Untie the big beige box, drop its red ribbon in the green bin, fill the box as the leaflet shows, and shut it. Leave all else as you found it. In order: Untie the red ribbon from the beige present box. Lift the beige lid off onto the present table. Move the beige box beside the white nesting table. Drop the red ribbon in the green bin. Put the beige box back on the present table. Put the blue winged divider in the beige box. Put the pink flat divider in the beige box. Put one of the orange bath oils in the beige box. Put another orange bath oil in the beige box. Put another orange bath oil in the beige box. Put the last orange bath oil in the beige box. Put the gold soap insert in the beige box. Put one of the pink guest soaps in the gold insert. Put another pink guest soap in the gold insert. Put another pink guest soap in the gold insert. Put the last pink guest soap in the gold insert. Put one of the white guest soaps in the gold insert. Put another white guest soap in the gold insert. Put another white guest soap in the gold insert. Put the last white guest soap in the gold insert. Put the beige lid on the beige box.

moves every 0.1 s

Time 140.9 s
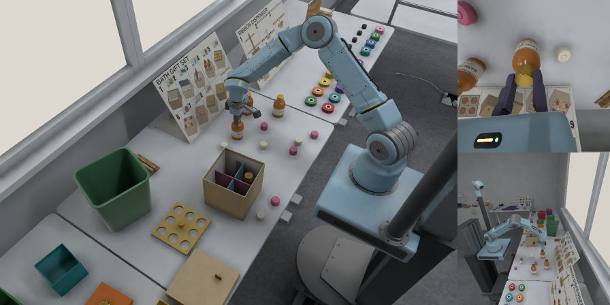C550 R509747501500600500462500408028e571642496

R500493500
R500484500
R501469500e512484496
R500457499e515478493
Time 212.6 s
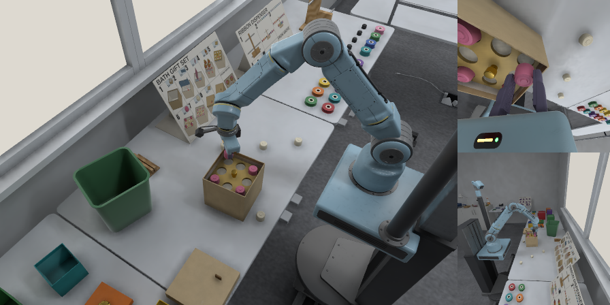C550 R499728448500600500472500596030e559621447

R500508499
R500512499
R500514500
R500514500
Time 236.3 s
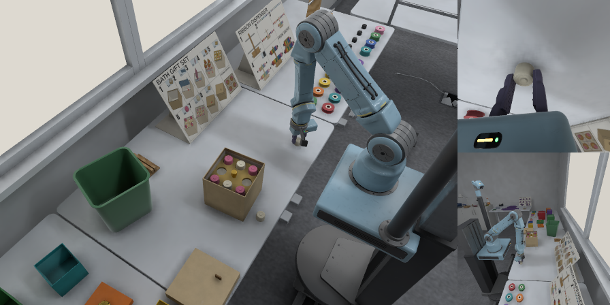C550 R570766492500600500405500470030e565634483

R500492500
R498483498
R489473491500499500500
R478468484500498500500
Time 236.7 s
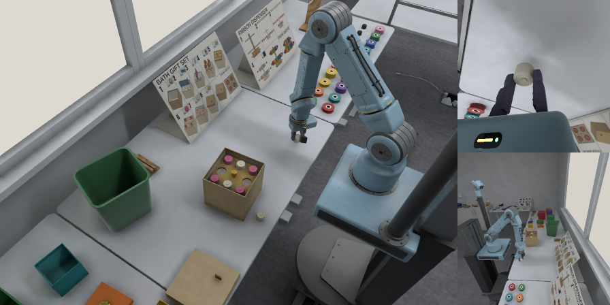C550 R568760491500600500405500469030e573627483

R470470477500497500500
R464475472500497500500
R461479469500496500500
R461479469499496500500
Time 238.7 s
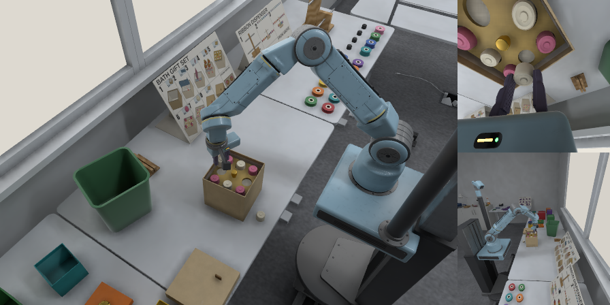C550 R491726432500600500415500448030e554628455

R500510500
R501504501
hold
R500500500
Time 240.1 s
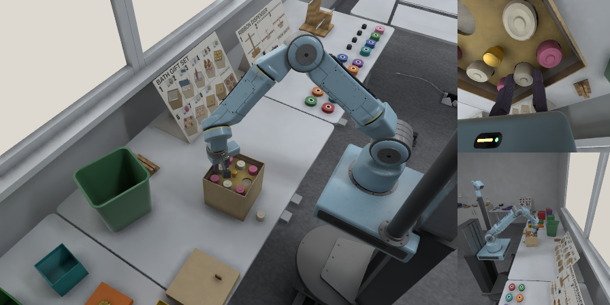C550 R491736431500600500415500448030e550633455

R500507501
hold
hold
hold
R500501500500500500510
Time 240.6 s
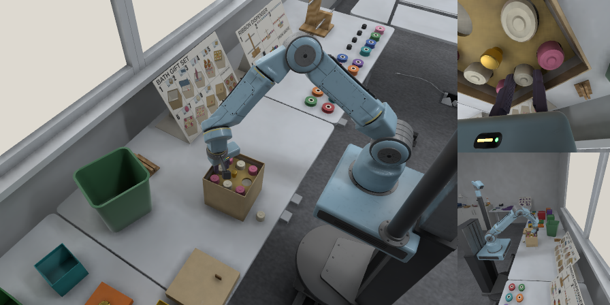C550 R491737432500600500415500448030e549634455

R500501500500500500504
hold
hold
R500499500
R500493499
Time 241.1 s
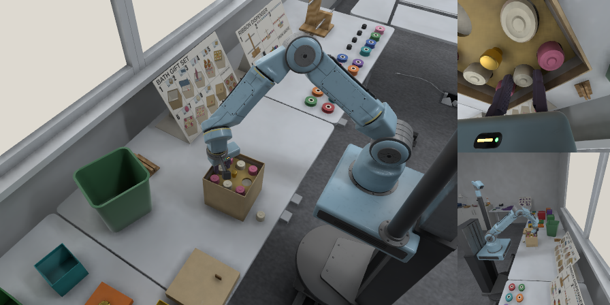C550 R491737432500600500415500448034e549634455

R501486498500499500511
R507482493500495501500
R515483487500490501500
R523486481501486501500
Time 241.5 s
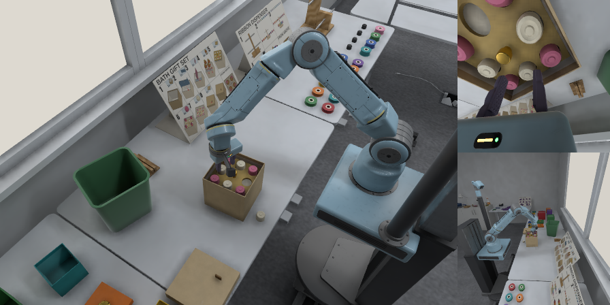C550 R494731429499600500419500442045e553628454

R527489477501483501500e514483494
R529491475501482501500e514484494
R529491476501482501500
R529491475501482501500
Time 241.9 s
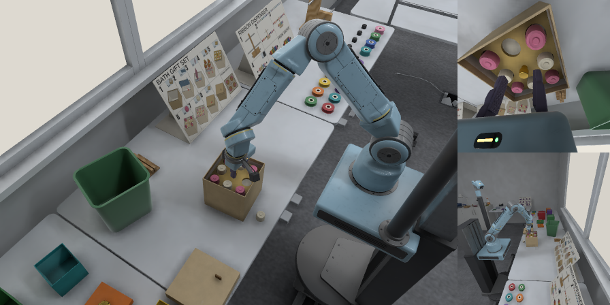C550 R507726418497600501437499422045e560621451

R529491476501482501500
R527492477501482501500
R526495478501482501500
R522500481501482501500
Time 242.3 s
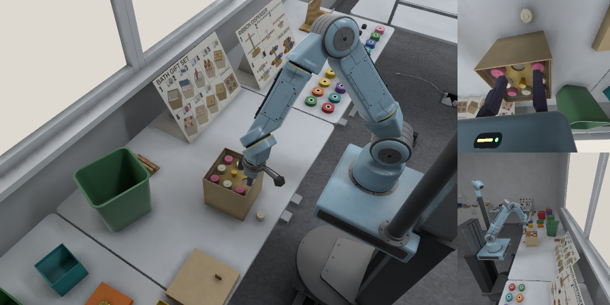C550 R519723408495600502460500408045e566615445

R519505484501483501500e501498495
R518517485501488500500
R517530485500494500500
R510539490500498500500
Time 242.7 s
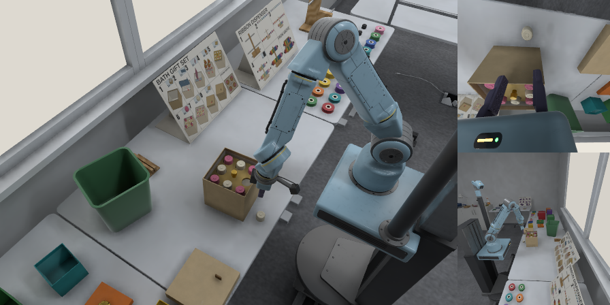C550 R527730401493600502478500402045e563616441

R505544496
R501546499
R500543500
R500533500e481521485
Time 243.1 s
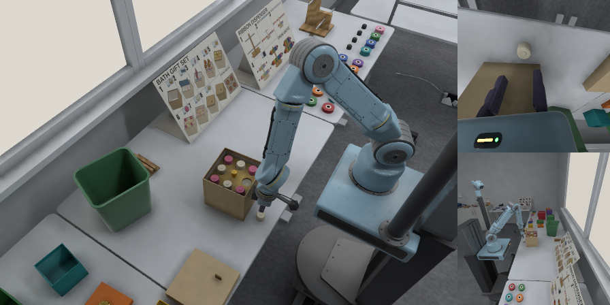C550 R528750400494600502478500402045e551626432

R500521500
R500510501
R500503500
R500500500
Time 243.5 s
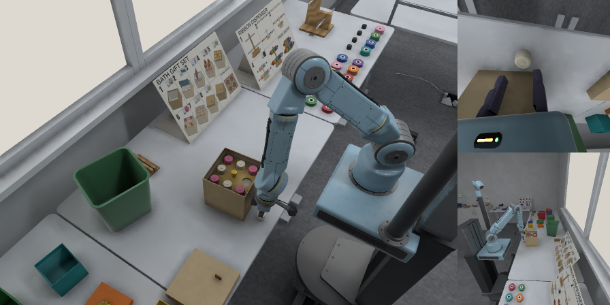C550 R528755400493600502478500402045e548630429

R500500500
hold
hold
R500505500
R500511500
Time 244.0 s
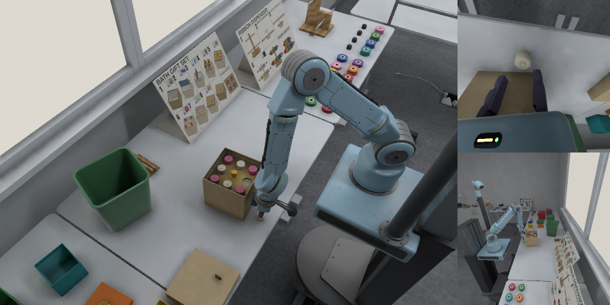C550 R528757400493600502478501402045e548631429

R500518500
R500521501
R500519501
R500513501
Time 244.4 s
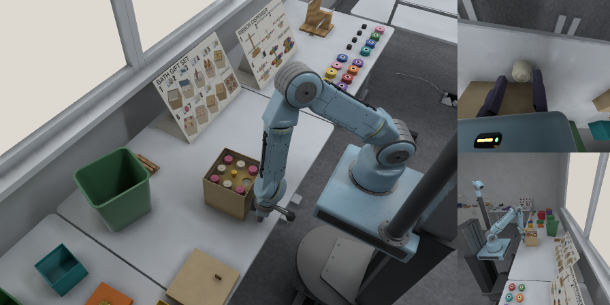C550 R528765401494600502478501402045e543636424

R500508502
R500505503
R500502502
hold
hold
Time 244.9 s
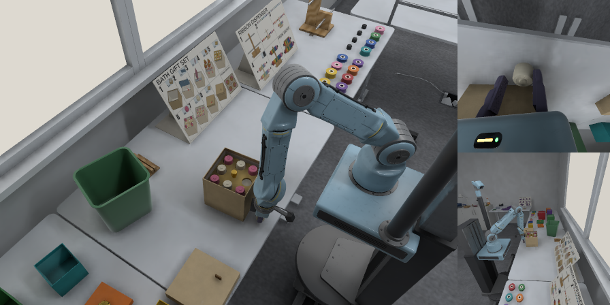C550 R528767401493600502478501402045e542638423

R500500500499500500460
R500500500499500500460
R501500500500500500460
R501500500500500500467
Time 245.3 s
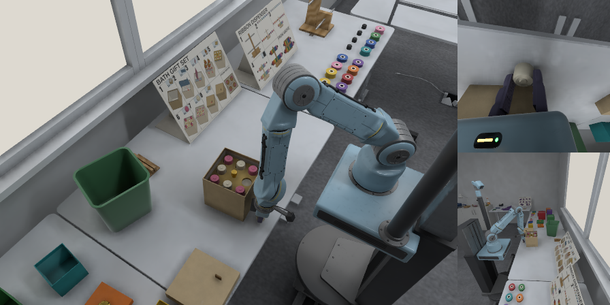C550 R528767401494600501478500402031e542638423

R500500500
hold
hold
hold
R500491500
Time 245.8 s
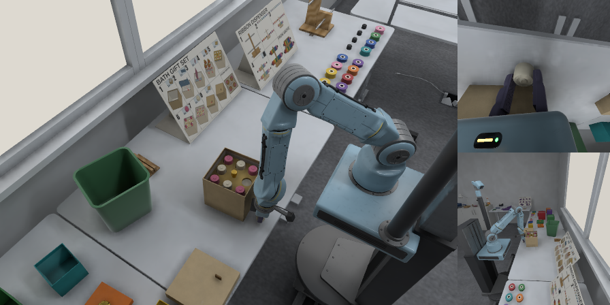C550 R528767401493600501478500402030e542638423

R500480500
R500465501
R500454501
R501447500
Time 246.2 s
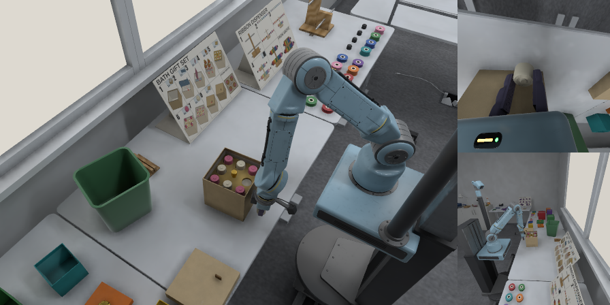C550 R528753402493600501478500402030e550628430

R501445500
R499445502e534472526
R496448506501499500500e532476525
R487459518500493499500e522487529
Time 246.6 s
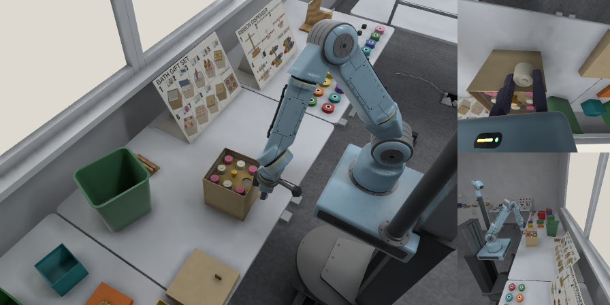C550 R528729403493600502479500402030e565615441

R477473530500486498500e511498534
R473492535500484497500
R476506532500486497500
R485514521500491499500
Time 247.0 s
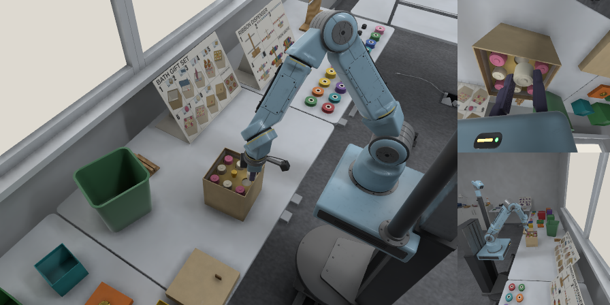C550 R518724416497600500500500400030e566617454

R493516509
R499511501
R499505500
R500501501
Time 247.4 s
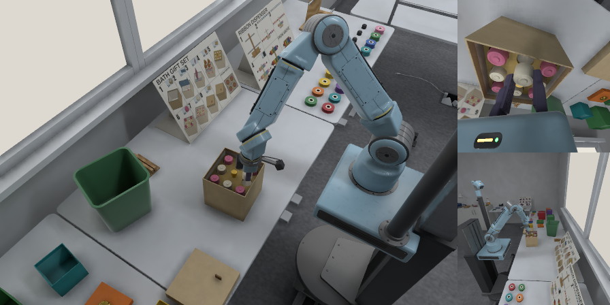C550 R516728418496600500503500400030e563620456

hold
hold
R500503500
R500507500
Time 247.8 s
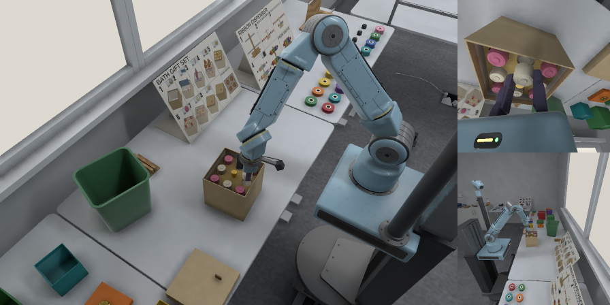C550 R516729418496600500502500400030e562620456

R500512500
R500515500
R500514500
R500511500
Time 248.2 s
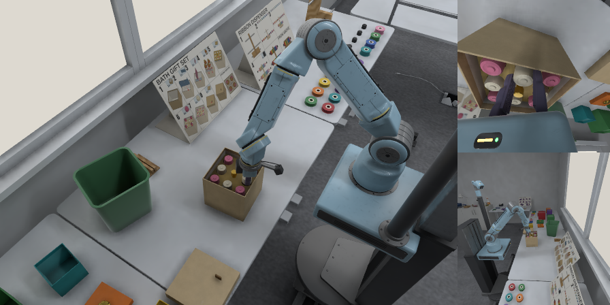C550 R516735418496600500503500400030e559623455

R500509500
R500507500
R500504500
hold
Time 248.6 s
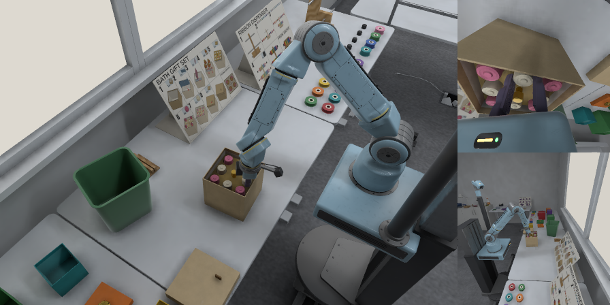C550 R516737418496600500502500400030e557624454

hold
hold
R500501500500500499510
R500501500500500499504
hold
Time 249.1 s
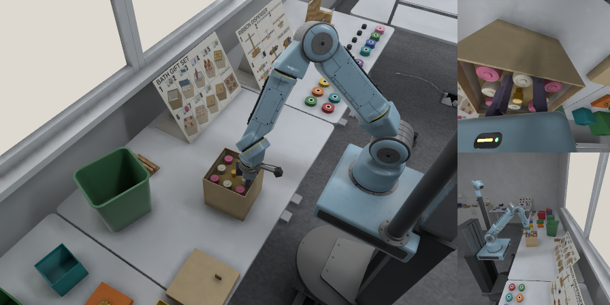C550 R516738418497600500502500400034e557625454

hold
R500495500
R500488499
R500475498
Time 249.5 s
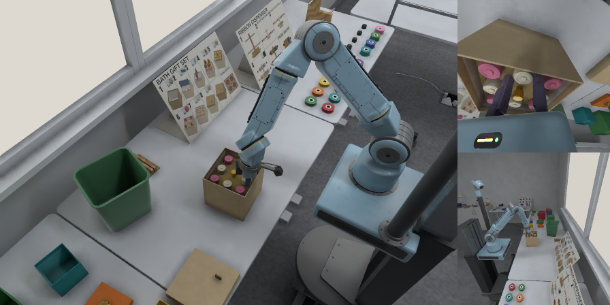C550 R516735418497600500502500400034e558623455

R499461496e522483504
R495464486500503500488
R490482469499507500500
R484500455499510499500
